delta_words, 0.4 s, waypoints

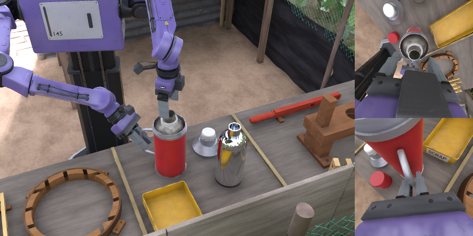R -114 1001 957, 68 67 -31, -41 0 -91, 15. L -31 815 939, 0 100 0, -32 1 -95, 78. Camera 1110, 0 68 73, 100 1 0

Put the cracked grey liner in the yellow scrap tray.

R right 0 close 15 L left 1 down 41 near 2 tipaway 0
